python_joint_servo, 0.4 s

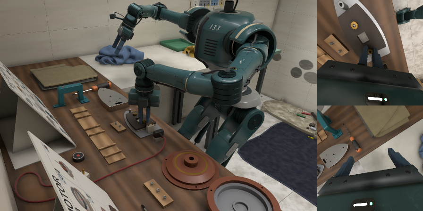R joints 100 75 -89 126 -106 81 57, 449 -313 181, 48 -4 -87, -9 -100 0, 100. L joints 81 42 -90 104 -97 87 -54, 446 168 38, -1 0 -100, -90 44 1, 14. Torso joints 350. Base. Camera 706 964 558, -32 -82 -48, -94 35 4
right.servo_j([1.752, 1.311, -1.561, 2.197, -1.846, 1.410, 0.999])
right.gripper.move(0.100)
left.servo_j([1.417, 0.735, -1.564, 1.815, -1.698, 1.513, -0.948])
left.gripper.move(0.014)
torso.move(0.350)
base.move(0.000, 0.000, 0.000)

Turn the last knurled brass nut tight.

right.servo_j([1.753, 1.310, -1.560, 2.197, -1.845, 1.411, 0.999])
left.servo_j([1.415, 0.737, -1.560, 1.813, -1.696, 1.515, -0.923])
left.gripper.move(0.009)
